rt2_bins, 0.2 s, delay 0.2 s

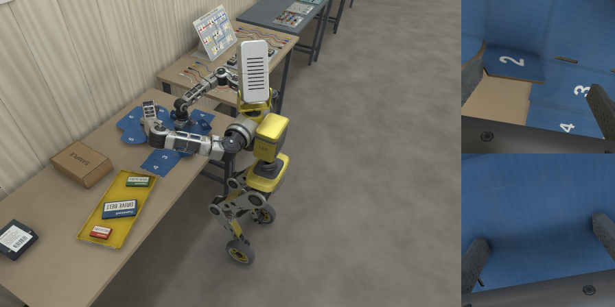R 449 12 15, 0 0 -100, -5 100 0, 110. L 525 174 85, 2 0 -100, -100 -5 -2, 110. Base. Camera -373 1042 1199, 31 -62 -72, -88 -47 3

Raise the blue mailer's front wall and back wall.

0 128 128 128 128 128 128 0 108 127 135 128 147 128 0 128 128 128
